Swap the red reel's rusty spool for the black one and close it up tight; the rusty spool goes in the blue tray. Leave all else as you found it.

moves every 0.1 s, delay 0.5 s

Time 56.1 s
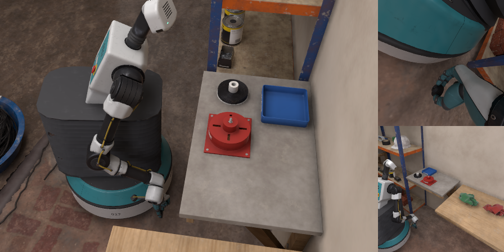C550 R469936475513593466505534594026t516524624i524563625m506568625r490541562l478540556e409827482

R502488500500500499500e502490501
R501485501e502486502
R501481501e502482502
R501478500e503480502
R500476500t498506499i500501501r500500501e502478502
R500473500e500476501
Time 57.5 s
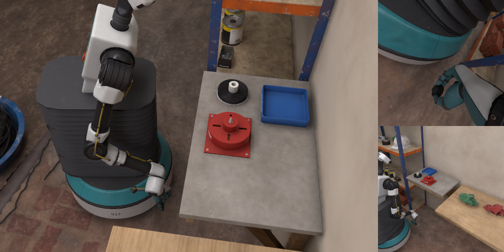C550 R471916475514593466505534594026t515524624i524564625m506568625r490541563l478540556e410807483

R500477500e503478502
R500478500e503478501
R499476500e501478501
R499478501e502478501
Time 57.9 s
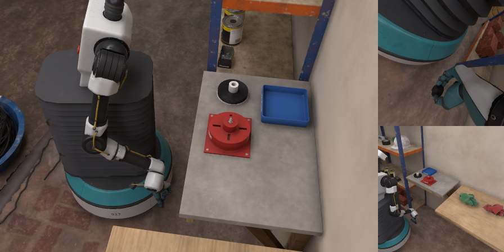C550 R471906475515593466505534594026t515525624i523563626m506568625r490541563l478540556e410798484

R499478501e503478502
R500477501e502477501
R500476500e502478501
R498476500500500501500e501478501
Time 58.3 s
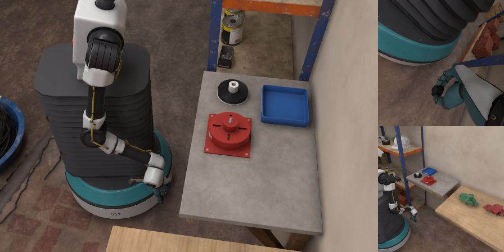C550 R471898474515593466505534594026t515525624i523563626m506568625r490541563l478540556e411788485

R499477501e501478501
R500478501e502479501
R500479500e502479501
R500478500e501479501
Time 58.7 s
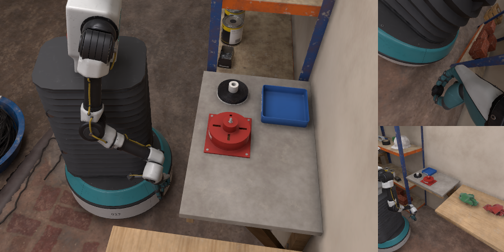C550 R471888474515593466505534594026t515525624i523563626m506568625r490541563l478540556e411779485

R499479501e501479501
R499479501e501479501
R499477500e500478500
R499478500e501478500
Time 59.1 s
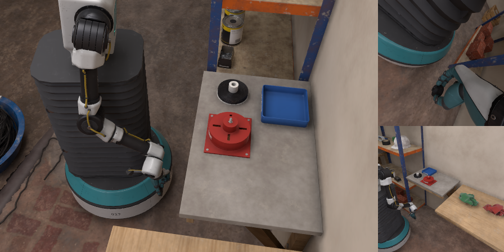C550 R470879474514593466505534594026t515525624i523563626m506568625r490541563l478540556e412770485

R499478500e501478500
R499479501e502478501
R499478501e502478501
R500476500e501477500
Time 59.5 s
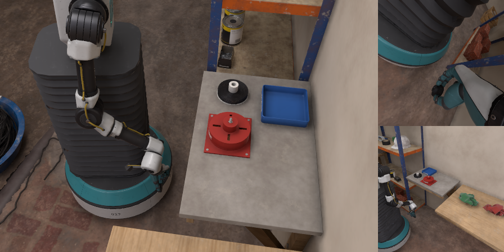C550 R470871475514593466505534594026t515525624i523563626m506568625r490541563l478540556e412761486

R499477500e502478500
R499477500e501478500
R499478501500500501500e501478500
R499478501e501479500
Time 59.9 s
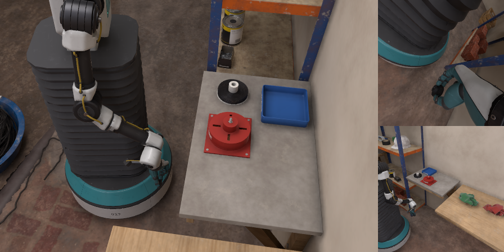C550 R470862475514593466505534594026t515525624i523563626m506568625r490541563l478540556e412752486

R499479501e502479500
R500478500e501478500
R500478500t501507498e502478500
R499479500e502478500
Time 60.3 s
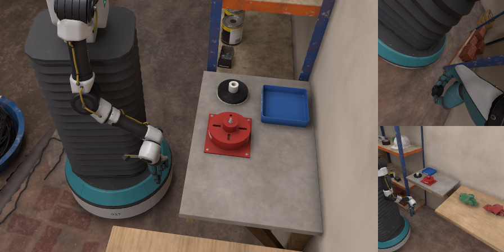C550 R470853474514593466505534594026t515525624i523563626m506568625r490541563l478540556e412743486

R500481501e505478501
R500484501e508478502
R500487501e507483501
R500490500e503489500
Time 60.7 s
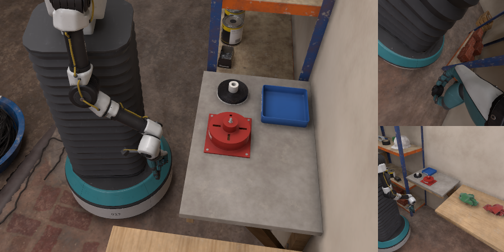C550 R469845475513593466505534594026t515525624i523563626m506568625r490541563l478540556e413734486

Re500496500
R500497500
hold
hold
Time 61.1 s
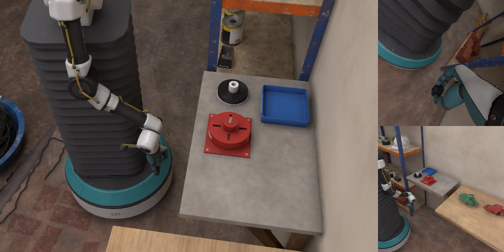C550 R469838474513593466505534594025t516525624i523563626m506567625r490541563l478540556e415725487

hold
R505486493496504498500
R510473486493509494500
R513462481491511491500t499507499
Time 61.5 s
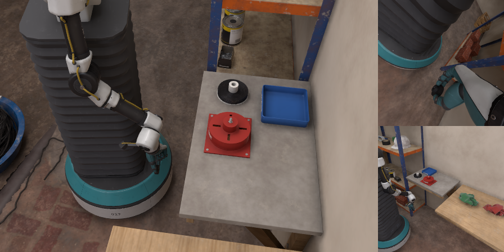C550 R469836474513593466505534594025t516525624i523563626m506567625r490541563l478540556e415724487

R513457480490512490500
R513453480490512489500
R511452481490510488500
R510450482490509488500
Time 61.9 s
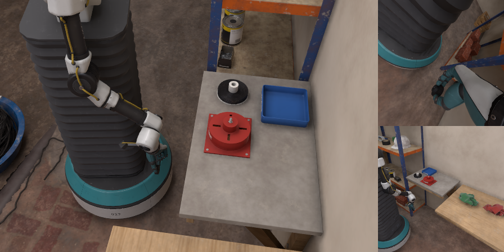C550 R471831471514591461512538592025t516525624i523563626m506567625r490541563l478540556e409724486

R509449483491509488500
R508449484491508488500
R506447484491507489500
R505448485492506489500
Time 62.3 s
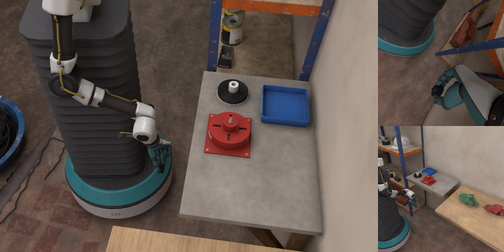C550 R475815463519583448530545584025t516525624i523563626m506567625r490541563l478540556e395721482

R505448486492506489500
R504448487492506489500
R504447486492506489500
R505448486492505490500
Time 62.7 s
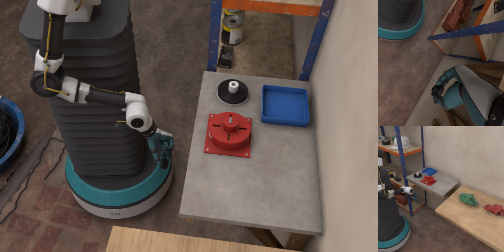C550 R479791455526571434549549572025t516525624i523563626m506567625r490541563l478540556e384716478

R507448485491505490500
R509450482491505490500
R513453479491505489500
R520460475492505489500t498507498i500499499
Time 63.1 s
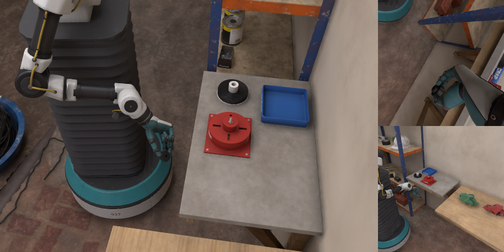C550 R480772449530561426561547564025t516525624i523563626m506567625r490541563l478540556e377709470

R527466471492505488500
R532473468492505487500
R536478466493504487500
R537483466495503487500
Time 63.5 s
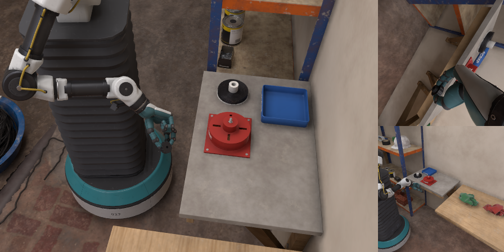C550 R483751441532547418572544554025t516525624i523563626m506567625r490541563l478540556e376700455

R538486465496502486500
R539491464498502485500
R538497465499502486500
R535508470500502487500
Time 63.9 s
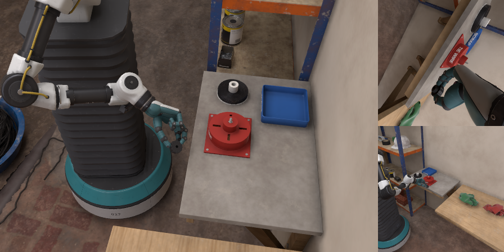C550 R494738428534533412583535544025t515525624i523563625m506567625r490541563l478540556e387694442

R530520476501503489500
R522529485502504492500
R515531493502504494500
R509528499502504496500
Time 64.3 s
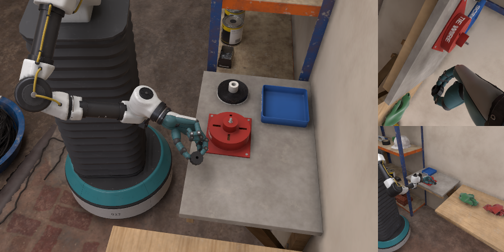C550 R510733413536522409590519540025t514525624i523563625m506567625r490541563l478540556e398696440

R506520502501503497500
R503510503501502498500t500507499
hold
R500499501500500500500
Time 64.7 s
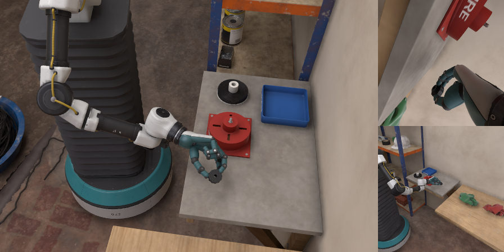C550 R521741403534518408594506535025t514525624i523563625m506567625r490541563l478540556e410706448

hold
hold
hold
hold
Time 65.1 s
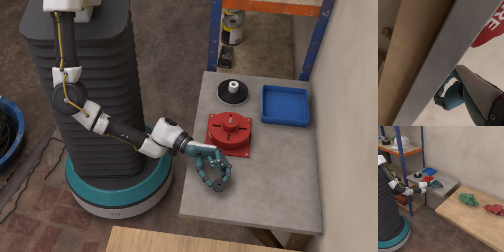C550 R524749403530518406595501531026t515524624i523563625m506567625r490541563l478540556e414709452

R500498502
hold
R500498502
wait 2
R500502501
R500505501
R500506501t501507499
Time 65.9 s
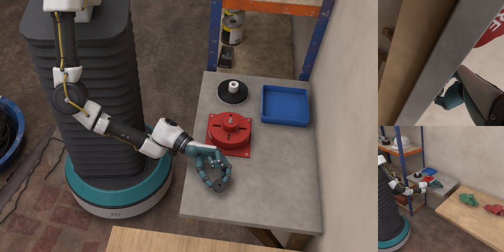C550 R524749403530518406595501531025t515525624i523563625m506567625r490541563l478540556e414709452

R500504502
R501502502
R500501501
R500501500
hold
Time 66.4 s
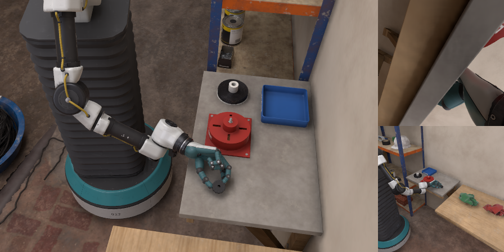C550 R523751403530518406595501531025t515525624i523563625m506567625r490541563l478540556e414710453

hold
hold
Rt500504499m500497499
Rt501500500m500499500
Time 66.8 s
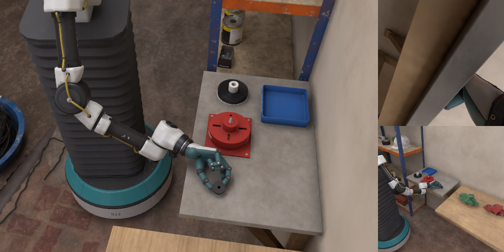C550 R524753404530518406595501531025t516525624i523563625m506567625r490541563l478540556e415710453

Rt500498500i500502500m500502500
Rt500496500i500505500m500504500
Rt500490500i500515501m500511500r500500501l500500501
Rt500485500i500525500m500517500r500500502l500500502
Rt499488500i500524499m500513500l500499502
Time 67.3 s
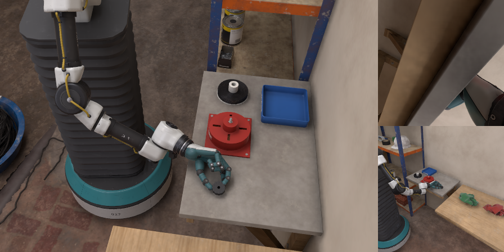C550 R524753404530518406595501531026t516524624i523563625m506568625r490541563l478540556e415710453

Rt499494500i500518498r500500502l500500501
Rl500500501
Ri500498501l501500501
R500495502i500492501
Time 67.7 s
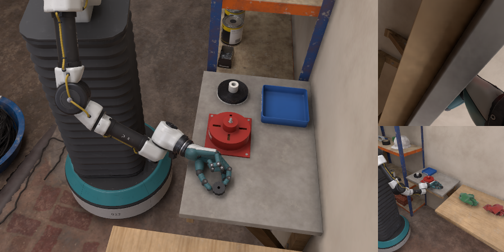C550 R524753403530518406595501531042t516517624i523573625m506576625r490540563l478540557e415710453

R500489502i501492501
R500479502501499500500i501495501
R500469502503499501500
R501466506505498503500i500499500
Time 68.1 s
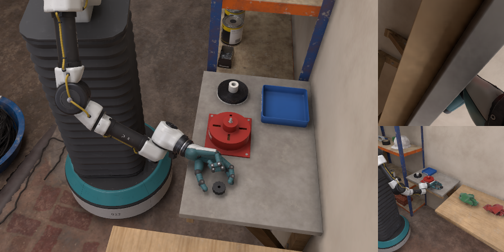C550 R524753403530518406595501531067t515508624i523595624m506586625r490540566l478540559e415710453

R503471512508496505500
R504476517511495506500
R504479521513494507500
R505481525514494507500
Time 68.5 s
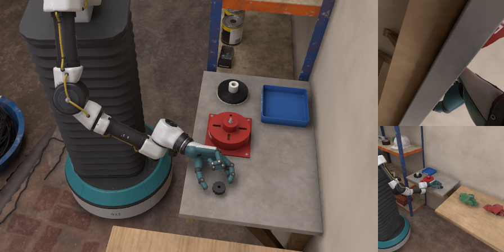C550 R524746404531520407595501532063t515508624i524586626m506586625r490540566l479539559e412708450

R506484528514493508500
R507486530515493508500
R508487532516492509500
R508488533517493509500
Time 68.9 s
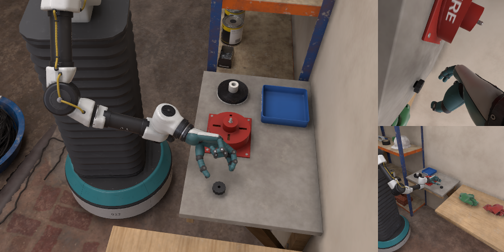C550 R525736410535537414592503539062t515508625i524585625m506586625r490540566l479539559e408705446

R509487533517492509500
R508487533517492509500
R508488532517493508500
R508489532517493508500
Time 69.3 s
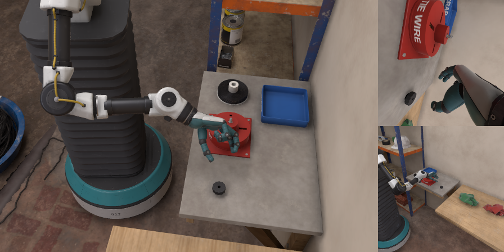C550 R527732421538555426588504548062t515508625i524585625m506586625r490540566l479539559e410701442

R509492532517492509500
R509496532516492509500
R508503529515493507500
R505511522512495506500
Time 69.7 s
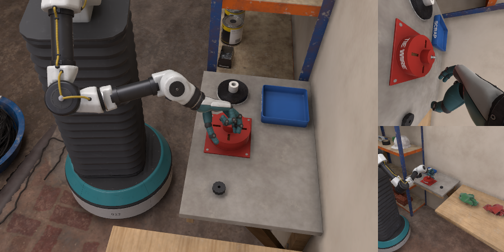C550 R531728435537575446581502559062t515508625i524585625m506586625r490540566l479539559e417698439

R503520513508497504500
R501526506
R500526502
R499520501
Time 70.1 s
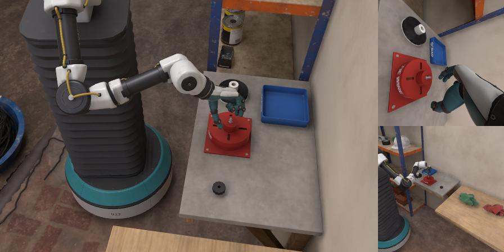C550 R534726449532589469574497567062t515508625i524585625m506586625r490540566l479539559e426699441

R499512501
hold
R500500501
hold
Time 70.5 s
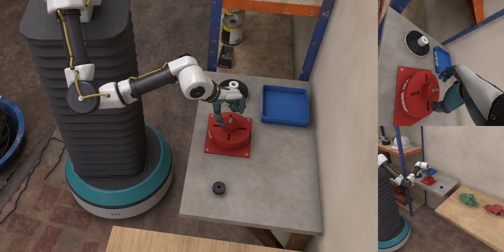C550 R535737454528593479572494570062t515508625i524585625m506586625r490540566l479539559e427705447

Ri500498500m500499500
R501498500t500511500i500488500m500488500
R502498500i500488500
R502498500t500511500i500488500m500488500
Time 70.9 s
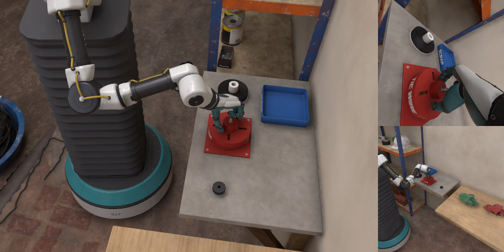C550 R535741454529593478572494570062t515508625i524585625m506586625r490540566l479539559e427706449

Rt500510500i500494500m500488500
Rt501508499i499496499m500497499
Rt502524494i498490497m500492496r500500497l500500498
Rt503535489i498485496m499487494
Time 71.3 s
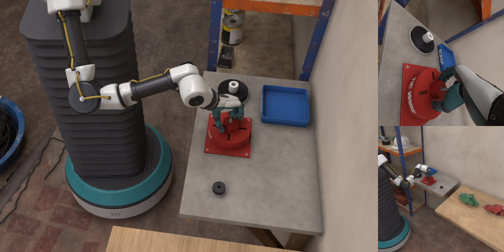C550 R535741454529593478572494570045t515516625i524576625m506576625r490540566l479539559e427706449

Rt502527493i498487498m499489496r500500497l500500497
Rt503528492i498483496m500485495r500500497
Rl501501498
Rr500500497l501501498
hold
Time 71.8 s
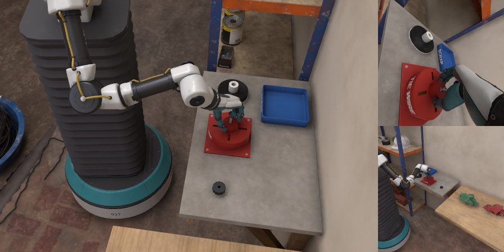C550 R536741453529593478572494569040t515518624i524574625m506574625r490540564l479539558e428706449

Ri498484497r499500497l500500498
hold
R499494501r500501498l500500498
R499487501
R500476501
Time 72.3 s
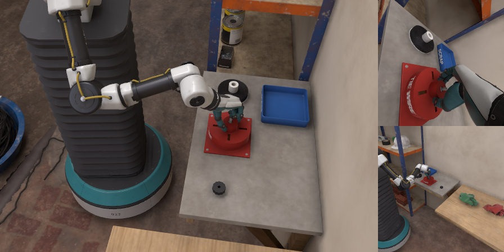C550 R536741453529593478572494569040t515518624i524574625m507573625r490540559l479540554e428706449

R500466501t502529492r499501499l500501499
R501463501t502531491i498483496m499485495
R504469500t503534489i498481495m499483494r499501499
R515479497t503538487i498479494m499481493r500501499
R530488494t504539486i498478494
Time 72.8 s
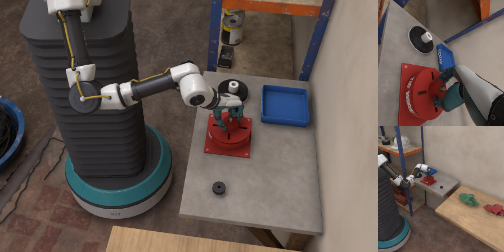C550 R536738453529593478572494569040t515518624i524574626m507573625r490541557l479540552e428704447

R542498491m499481493
R550504489
R552510488
R550514489
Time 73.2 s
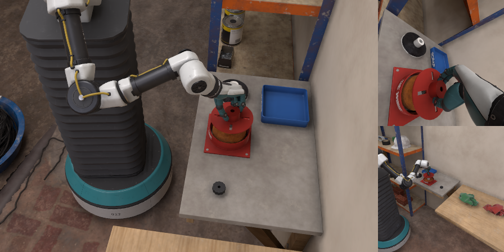C550 R537725453529593478572494569039t515519624i524574625m506573625r490542556l478541551e432700444

R541520491
R532526493499501499500
R523531494
R514533496
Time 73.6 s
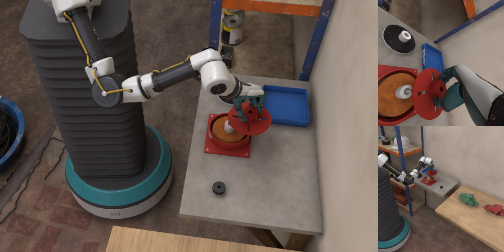C550 R555725448528594479572494569039t515519624i525574625m506573625r490543556l478541551e454701457

R507531498
R502524500
R499516501
R498509501
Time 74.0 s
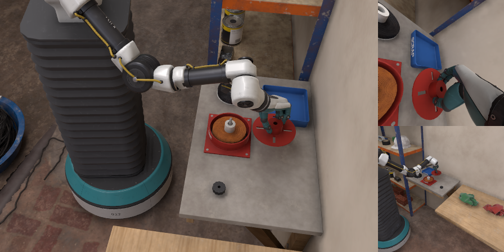C550 R572736444528594479572494569039t515519624i525574625m506573625r490543556l478541551e471693467

R498506501
hold
hold
Rt503534490i497481496m500484495
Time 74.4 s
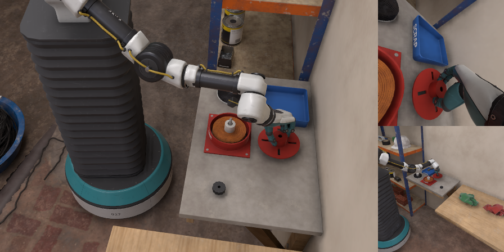C550 R576748443528594479572494569039t515519624i525574625m506573625r490543556l478541551e476689470

Rt501515497i499492498m500493498
R498497501t500499500i500501500m500501500
R498496501t500497500i500503500m500502500
R498489501t500496500i500504500m500504500
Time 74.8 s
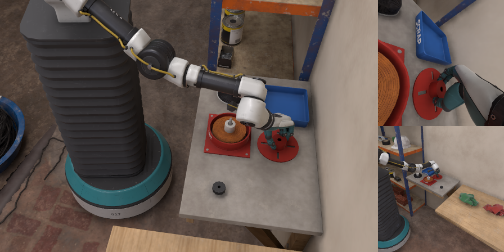C550 R576751443528593478572494569039t515519624i524574626m506573625r490543556l478541551e477687470

R497482501t500496500i500505500m500505500r500500503l500499501
R495474502t500498500i500502500r500499504l500498505
R491470503t501500500m500501500r500497504
R483471505t500502500i499499500r500498505
R473475507t500502500r500500504l501500502
R465477509r500500504
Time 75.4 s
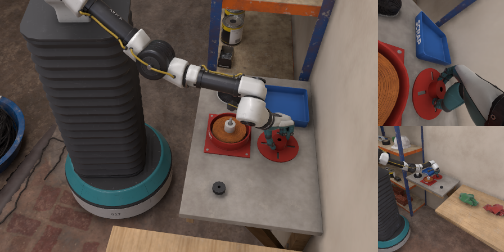C550 R576748443529593478572494569047t515515624i524578625m506577626r490543556l478541551e475689469

R458478511l500500502
R453480512r500500502l500500502
R449482514
R448484514501499500500
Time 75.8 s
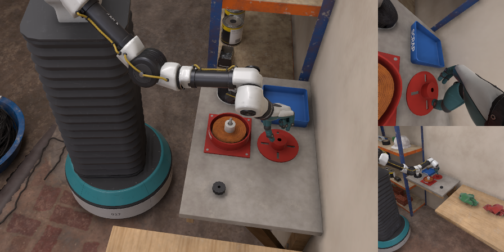C550 R571738445529593478572494569049t515514624i524579625m506579626r490540562l478539556e465697465

R455493513l501500501
R466503510
R481515506
R493524503500499501500
